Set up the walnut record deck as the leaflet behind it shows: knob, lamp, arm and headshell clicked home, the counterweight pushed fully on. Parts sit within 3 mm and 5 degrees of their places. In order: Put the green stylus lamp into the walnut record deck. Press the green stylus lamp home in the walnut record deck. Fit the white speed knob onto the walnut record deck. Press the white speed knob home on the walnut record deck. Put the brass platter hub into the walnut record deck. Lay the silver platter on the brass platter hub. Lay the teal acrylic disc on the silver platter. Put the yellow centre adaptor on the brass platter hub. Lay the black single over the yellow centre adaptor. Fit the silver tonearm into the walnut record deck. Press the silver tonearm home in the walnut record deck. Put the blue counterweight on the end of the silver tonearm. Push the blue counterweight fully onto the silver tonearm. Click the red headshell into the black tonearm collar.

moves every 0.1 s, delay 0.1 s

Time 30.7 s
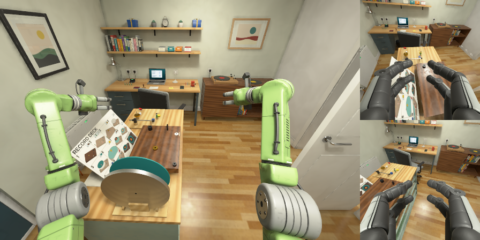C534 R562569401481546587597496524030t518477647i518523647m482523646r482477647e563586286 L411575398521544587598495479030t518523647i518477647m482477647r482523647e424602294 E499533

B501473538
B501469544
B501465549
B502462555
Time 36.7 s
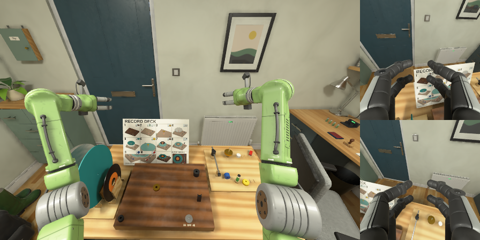C534 R562569401481546587597496524030t518477647i518523647m482523646r482477647e565586286 L410575398520544587598496479030t518523647i518477647m482477647r482523647e426602295 E499533

B508431500
B507433500
B507435500
B507437501
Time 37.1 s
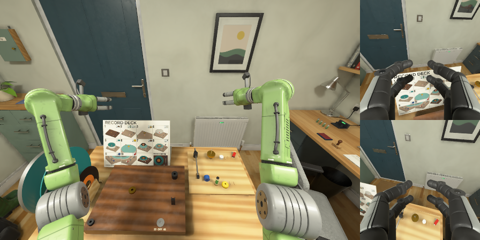C534 R562569401481546587597496524030t518477647i518523647m482523646r482477647e564586286 L410575398520544587598496479030t518523647i518477647m482477647r482523647e426602295 E499533

B507440501
B506442500
B505445500
B505449500
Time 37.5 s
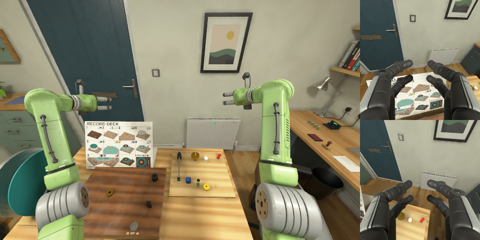C534 R562569401481546587597496524030t518477647i518523647m482523646r482477647e564586285 L410575398520544587598496479030t518523647i518477647m482477647r482523647e425602295 E499533

B505452501
B505455500
B505459500
B504464500
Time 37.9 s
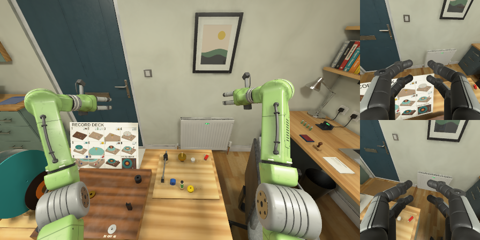C534 R562569401481546587597496524030t518477647i518523647m482523646r482477647e563586286 L410575398520544587598496479030t518523647i518477647m482477647r482523647e424602295 E499533

B503468501
B503472501
B503477500
B502481500
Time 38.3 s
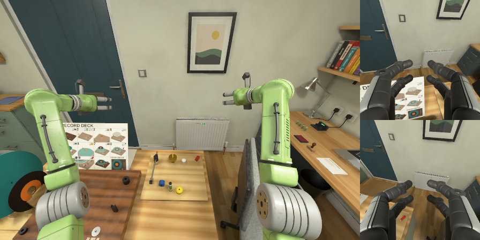C534 R562569401481546587597496524030t518477647i518523647m482523646r482477647e562586285 L410575398520544587598496479030t518523647i518477647m482477647r482523647e423602295 E499533

B501486500
B501491500
B501496500
hold
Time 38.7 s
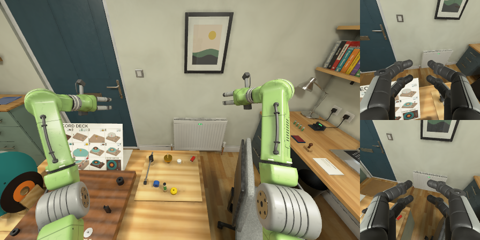C534 R562569401481546587597496524030t518477647i518523647m482523646r482477647e560586285 L410575398520544587598496479030t518523647i518477647m482477647r482523647e422602294 E499533

hold
hold
hold
hold
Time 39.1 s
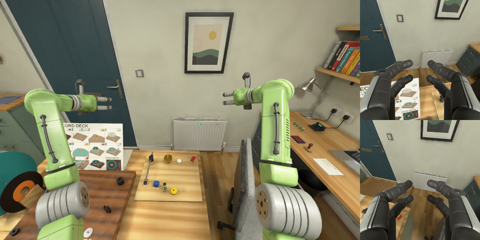C534 R562569401481546587597496524030t518477647i518523647m482523646r482477647e562586285 L410575398521544587598496479030t518523647i518477647m482477647r482523647e423602294 E499533

hold
E509512
E528537
E549564
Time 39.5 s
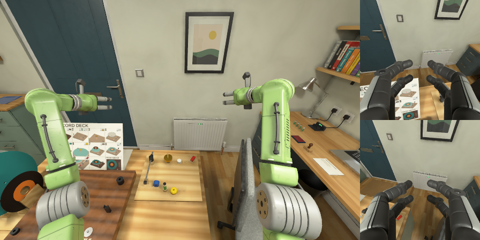C535 R565569400482546587598496522030t518477647i518523647m482523646r482477647e562585284 L413574400522544587597496477030t518523647i518477647m482477647r482523647e423601296 E500535

E559577
E552568
hold
hold
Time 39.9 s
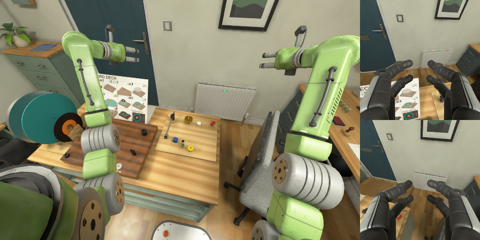C552 R602562385502546589600496499030t518477647i518523647m482523646r482477647e574579273 L454568418541544580590496456030t518523647i518477647m482477647r482523647e441595315 E513552

hold
hold
hold
hold
hold
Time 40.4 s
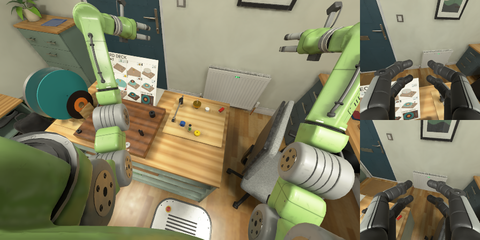C554 R607561382505546589600496496030t518477647i518523647m482523646r482477647e575578271 L460567420543544578588496453030t518523647i518477647m482477647r482523647e444594318 E515554

L507508491498502502500
L514518484496504505500
L522529476494506507500
L528535470492507509500
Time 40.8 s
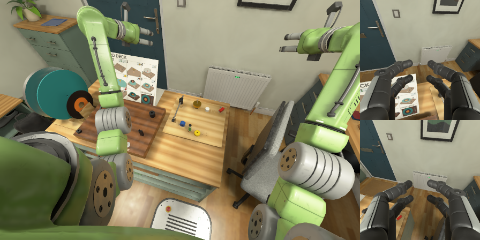C554 R607561382505546589600496496030t518477647i518523647m482523646r482477647e575578271 L466575414545551574586499449030t518523647i518477647m482477647r482523647e447598314 E515554

L531540468490508510500
L532541467489509511500
L532541467489509511500
L532541467490509511500
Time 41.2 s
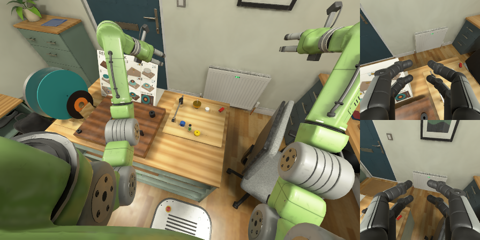C554 R607561382505546589600496496030t518477647i518523647m482523646r482477647e575578271 L479593401543567560579504439030t518523647i518477647m482477647r482523647e454604307 E515554

L532542467490509511500
L531542467489509510500
L531542467489509510500e517510487
L531542468489510511500e518510488
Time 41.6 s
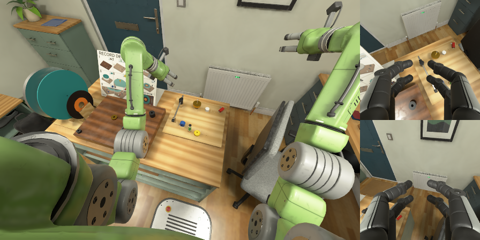C554 R607561382505546589600496496030t518477647i518523647m482523646r482477647e575578271 L492611387538581544570506429030t518523647i518477647m482477647r482523647e462610300 E515554

L532542468489509511500e518509488
L532542468489509511500e517508489
L531542467490509510500e516509489
L531541468490509510500e516509490
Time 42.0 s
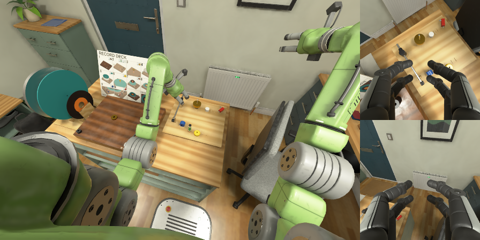C554 R607561382505546589600496496030t518477647i518523647m482523646r482477647e575578271 L506630373529592526559505419030t518523647i518477647m482477647r482523647e469614294 E515554

L530540468490508510500
L529539470491508509500
L524532475493506507500
L517522482495504505500
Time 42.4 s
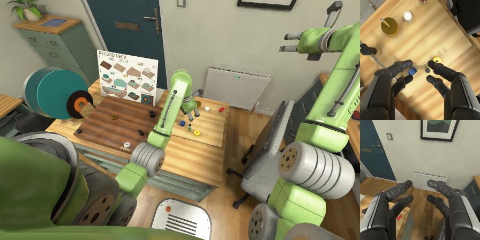C554 R607561382505546589600496496030t518477647i518523647m482523646r482477647e574578271 L518647360518598512549501413030t518523647i518477647m482477647r482523647e475617290 E515554

L508512489497503503500
hold
hold
hold
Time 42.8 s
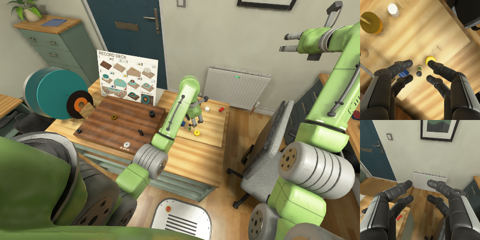C554 R607561382505546589600496496030t518477647i518523647m482523646r482477647e575578271 L520650357515599509547500412030t518523647i518477647m482477647r482523647e476617289 E515554

hold
hold
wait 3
L498498499
L496497499
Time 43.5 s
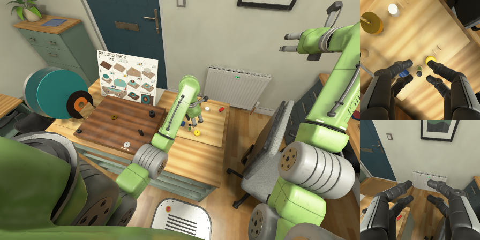C554 R607561382505546589600496496030t518477647i518523647m482523646r482477647e575578271 L520649357515598509547500412030t518523647i518477647m482477647r482523647e476617289 E515554

hold
hold
hold
L499509500
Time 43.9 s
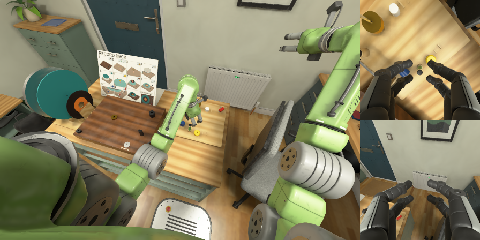C554 R607561382505546589600496496030t518477647i518523647m482523646r482477647e575578271 L519649357515598509547500412030t518523647i518477647m482477647r482523647e476617289 E515554

L498518500499499500500
L498519499
L498514499
L499513499
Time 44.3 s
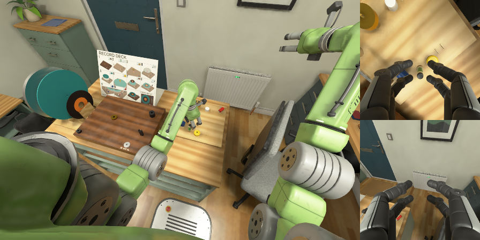C554 R607561382505546589600496496030t518477647i518523647m482523646r482477647e575578271 L519657357515599508548499412030t518523647i518477647m482477647r482523647e475620288 E515554

L499512499
L499507499
L499502499
hold
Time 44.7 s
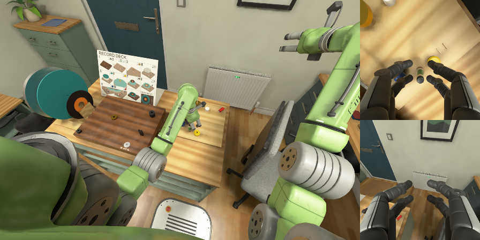C554 R607561382505546589600496496030t518477647i518523647m482523646r482477647e575578271 L519660358515599508548500412030t518523647i518477647m482477647r482523647e475622288 E515554

hold
Lt500497500i500503500m500503500r500497500
Lt500495500i500505500m500505500r500495500
Lt500495500i500505500m500505500r500495500
Lt500495500i500505500m500505500r500495500
Lt500495500i500505500m500505500r500495500
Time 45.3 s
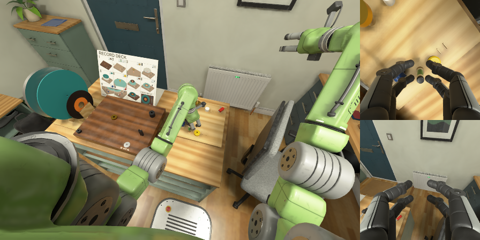C554 R607561382505546589600496496030t518477647i518523647m482523646r482477647e575578271 L519660358515599508548500412021t518518647i518481647m482482647r482518647e474622288 E515554

Lt500495500i500505500m500505500r500495500
Lt500495500i500505500m500505500r500495500
Lt500495500i500505500m500503500r500499500
Lt500495500i500505500m500500499
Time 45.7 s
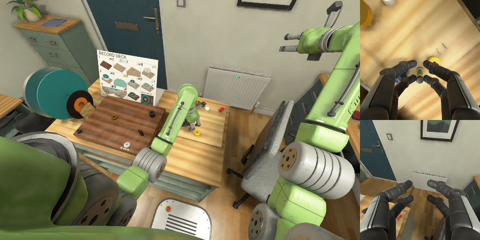C554 R607561382505546589600496496030t518477647i518523647m482523646r482477647e575578271 L519660358515599508548500412009t518512647i518487647m482486647r482515647e474622288 E515554

Lt500495500i500505500m500500499
Lt500495500i500505500
Lt500496500i500505500
Lt500498498i500504498m500505498r500494498
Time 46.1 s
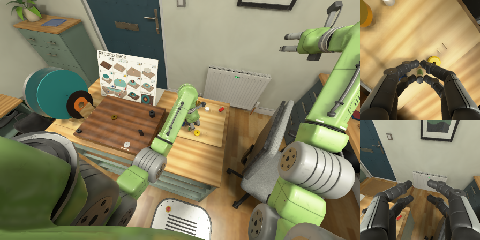C554 R607561382505546589600496496030t518477647i518523647m482523646r482477647e575578271 L519660358515599508548500412000t518506647i518492647m482485647r482515647e474622288 E515554

Lt500495496i500509495m500511496r500489495
Lt500498498i500504497m500506498r500494498
hold
hold
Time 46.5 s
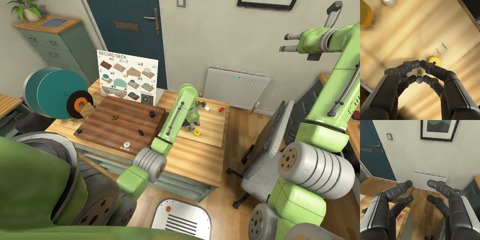C554 R607561382505546589600496496030t518477647i518523647m482523646r482477647e575578271 L519660358515599508548500412000t518506646i518493646m482486646r482513646e474622288 E515554

hold
L497485499
L492472499500498500500
L473469498500492500500e491491499
